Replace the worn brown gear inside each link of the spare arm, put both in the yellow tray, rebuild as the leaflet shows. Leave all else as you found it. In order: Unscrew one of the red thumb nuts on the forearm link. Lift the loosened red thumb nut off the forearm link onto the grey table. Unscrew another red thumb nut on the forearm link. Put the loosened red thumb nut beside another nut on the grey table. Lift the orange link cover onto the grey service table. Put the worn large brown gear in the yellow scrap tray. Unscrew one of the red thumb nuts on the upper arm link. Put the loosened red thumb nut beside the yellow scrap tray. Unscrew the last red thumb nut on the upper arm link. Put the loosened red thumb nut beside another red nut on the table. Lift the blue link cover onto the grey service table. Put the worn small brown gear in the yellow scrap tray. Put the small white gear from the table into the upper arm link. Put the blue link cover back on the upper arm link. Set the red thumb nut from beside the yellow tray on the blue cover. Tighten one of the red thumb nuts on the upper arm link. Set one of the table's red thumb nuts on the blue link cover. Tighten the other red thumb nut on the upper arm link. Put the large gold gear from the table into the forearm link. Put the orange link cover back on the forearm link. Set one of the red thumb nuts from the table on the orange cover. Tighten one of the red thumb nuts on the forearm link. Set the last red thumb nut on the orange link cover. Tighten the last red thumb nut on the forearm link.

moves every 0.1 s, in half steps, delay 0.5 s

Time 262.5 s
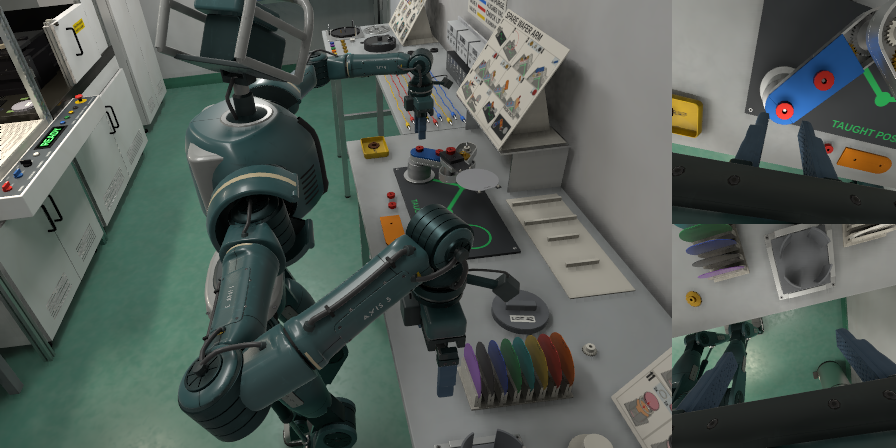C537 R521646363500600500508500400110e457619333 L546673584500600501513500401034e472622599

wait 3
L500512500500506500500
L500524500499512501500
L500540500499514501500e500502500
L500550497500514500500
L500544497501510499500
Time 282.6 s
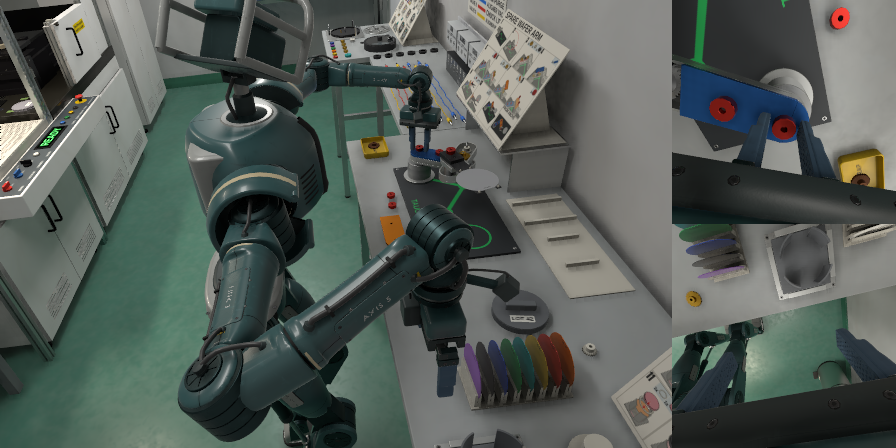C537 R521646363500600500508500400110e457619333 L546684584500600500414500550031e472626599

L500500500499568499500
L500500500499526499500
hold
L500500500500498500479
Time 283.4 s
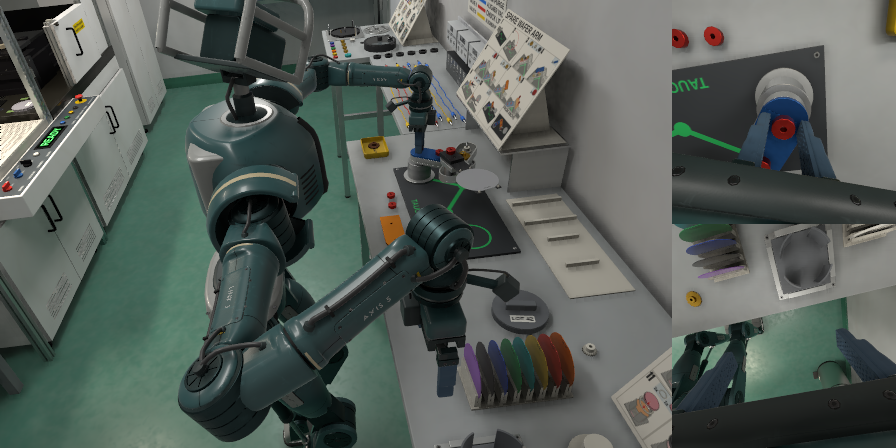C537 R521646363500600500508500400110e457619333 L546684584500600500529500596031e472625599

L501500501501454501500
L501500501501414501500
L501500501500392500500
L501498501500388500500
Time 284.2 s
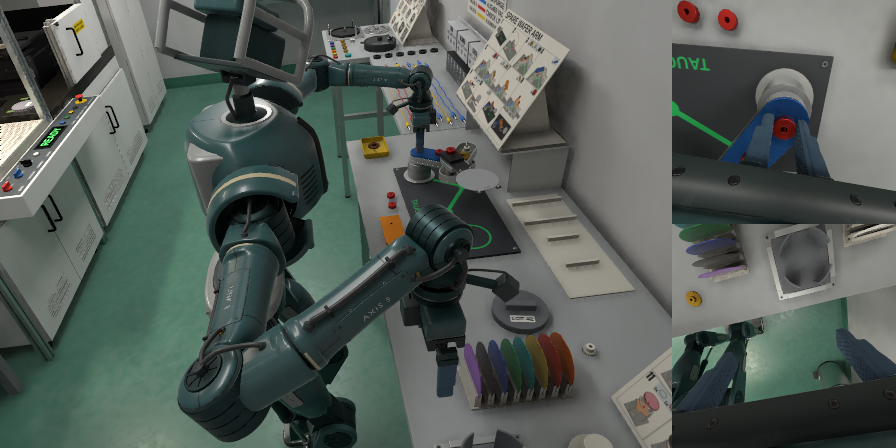C537 R521646363500600500508500400110e457619333 L546684584500600500496500600023e472625599

L501496501500388500500
L501496501500388500500
L501494501499386501500
L501494501499388501500
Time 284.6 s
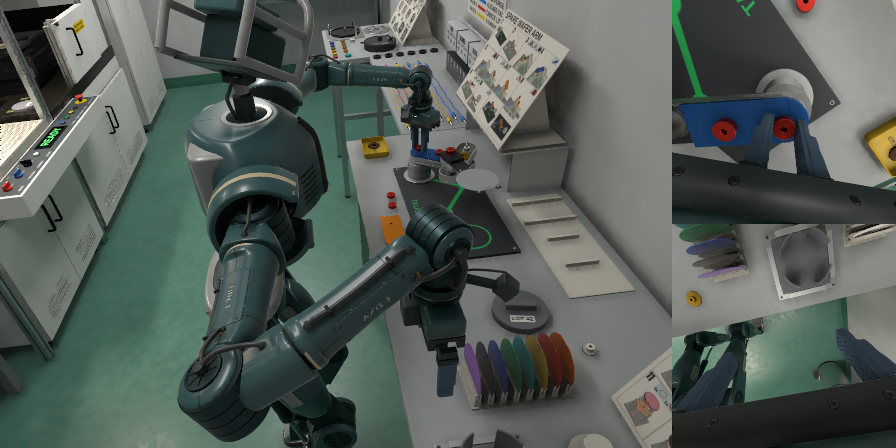C537 R521646363500600500508500400110e457619333 L546684584500600500431500573023e472625599

L501494501500388500500e503494500
L500498500501394501500
L500498500500434500500
L500500500500476500500
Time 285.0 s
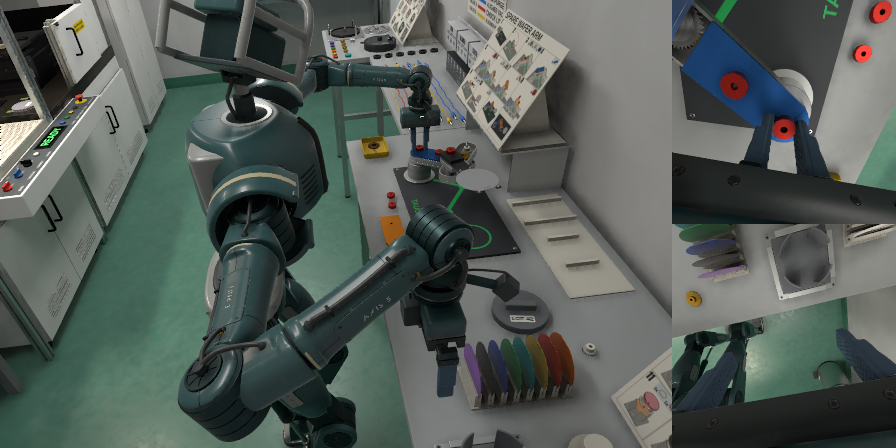C537 R521646363500600500508500400110e457619333 L546684584500600500401500488023e472626599

hold
L500500500500500500500
L500498500500502500500
L499484501500510500500
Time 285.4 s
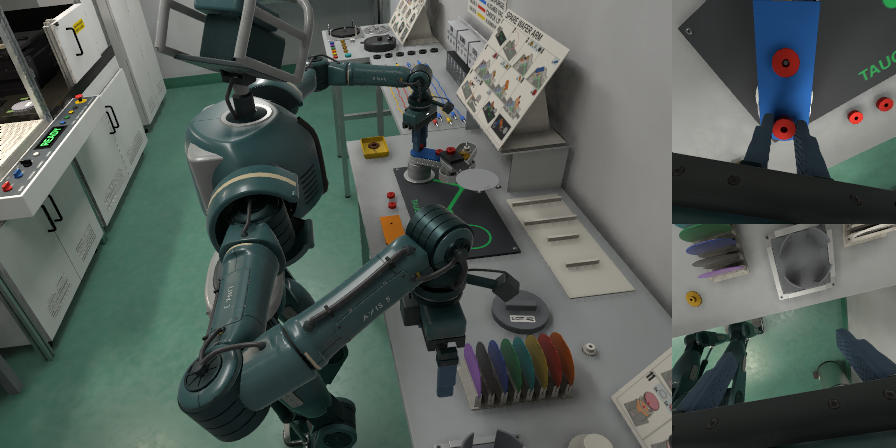C537 R521646363500600500508500400110e457619333 L546683584500600500440500420023e472625599

L499470504500522500500
L494470520500550500500
L489484537500576500500
L485500547500592500500
L483514548500598500500
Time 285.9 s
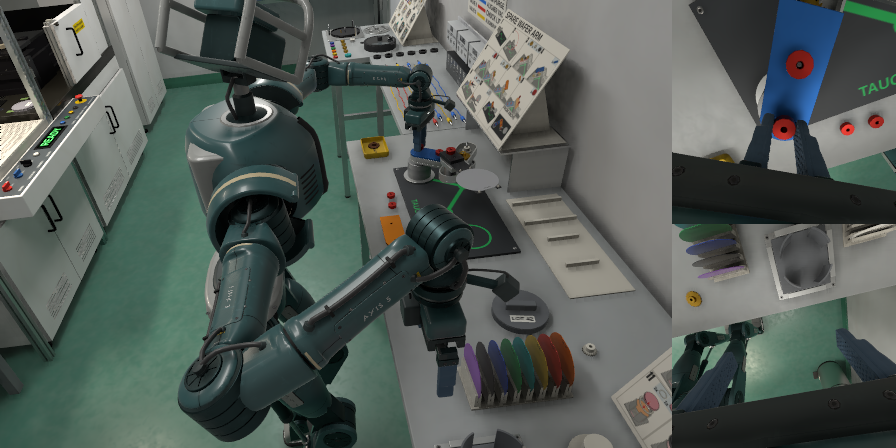C537 R521646363500600500508500400110e457619333 L546683584500600500449500414023e472625599

L482524552501602499500
L481532560501602499500
L481538562501604499500
L481542560500602500500
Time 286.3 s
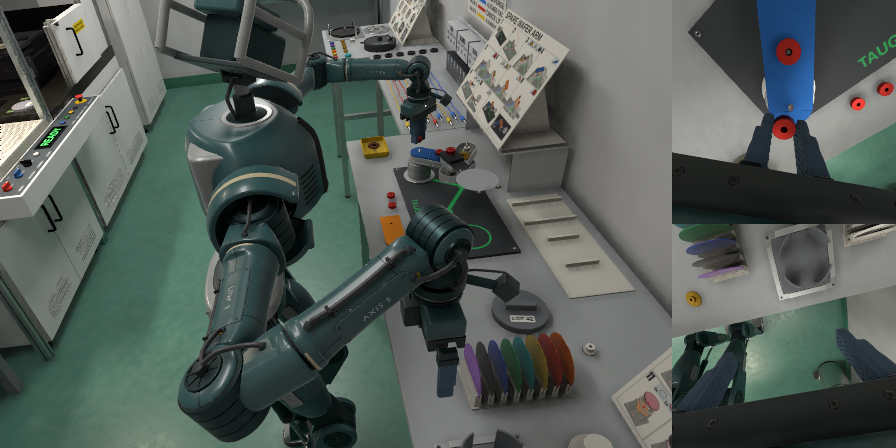C537 R521647363500600500508500400110e457619333 L545678588500600500423500437023e470624599

L483546554501604499500
L485548547501602499500
L486556540501600499500e500506500
L489566534501594499500e507506499
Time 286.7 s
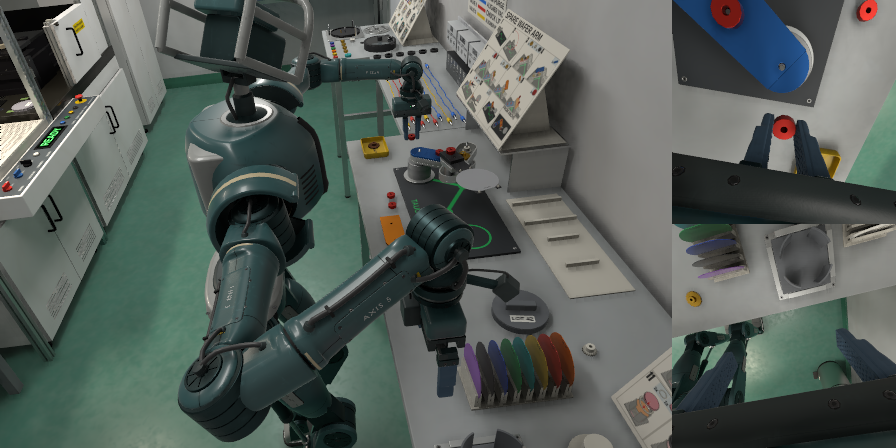C537 R521646363500600500508500400110e457619333 L542682598500600500400500495023e466624601

L494568520501576499500
L497564509500554500500
L499546501500530500500
L499526501
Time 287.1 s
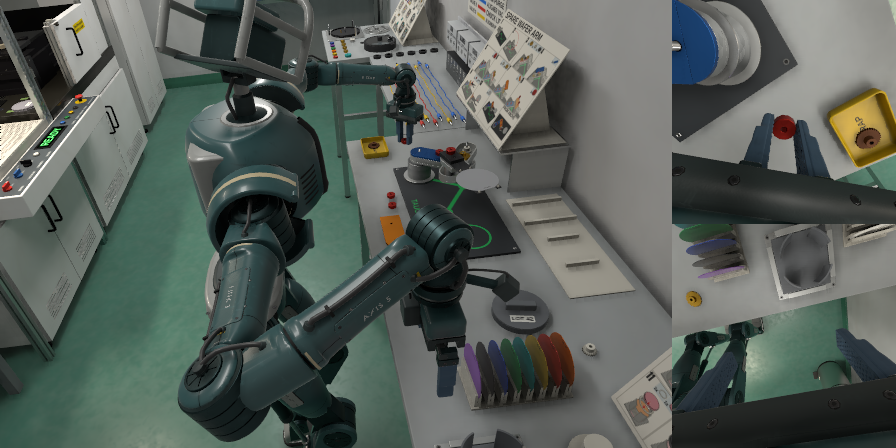C537 R521646363500600500508500400110e457619333 L537693611500600500430500572023e463626601

L500510500
L500504500
hold
hold
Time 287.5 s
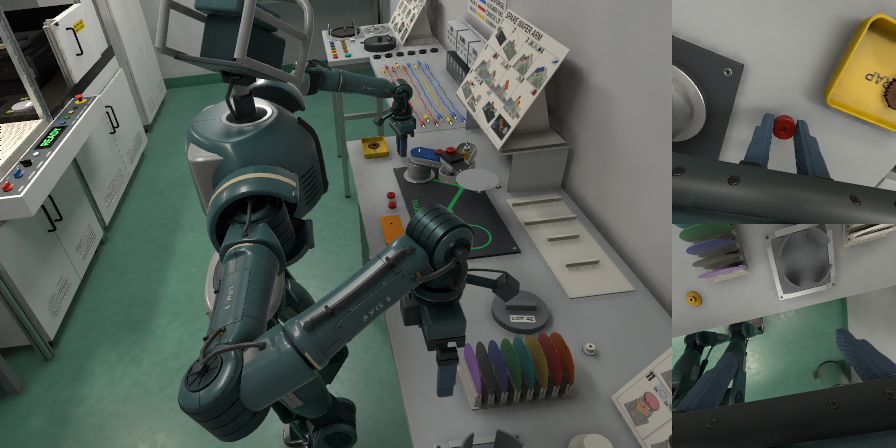C537 R521646363500600500508500400110e457619333 L536705616500600500476500597023e466628600

L500504500500500500511
hold
hold
hold
L500490500
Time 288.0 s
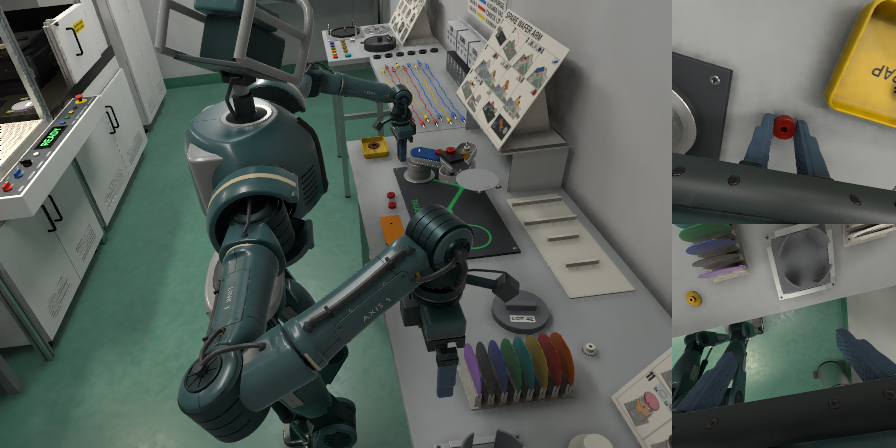C537 R521646363500600500508500400110e457619333 L536710616500600500484500599023e466629600

L500474500
L501454499500522500500
L503440494500558500500
L507434490500586500500
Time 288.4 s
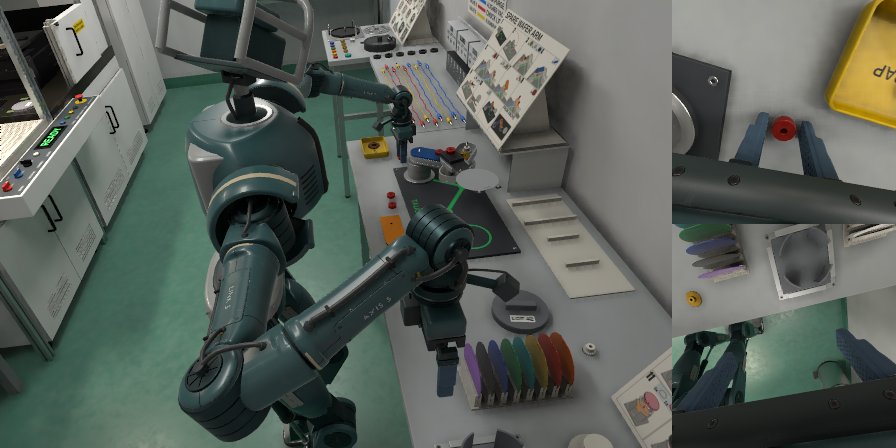C537 R521646363500600500508500400110e457619333 L536710616500600500484500599034e467630600

L510438484501600501500
L514444477500602500500
L517452472500602500500
L520458466500600500500
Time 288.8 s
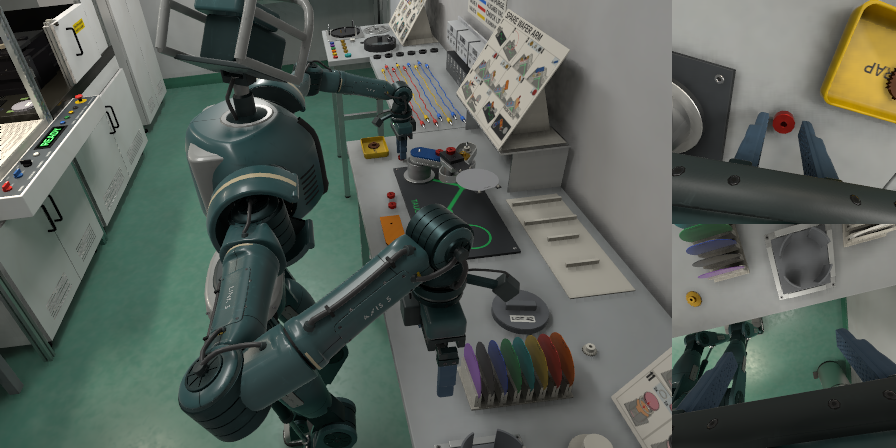C537 R521646363500600500508500400110e457619333 L536705616500600500490500599034e465628600

L524464459500602500500
L528468455500604500500
L529472453500602500500
L532476447500602500500e534492491
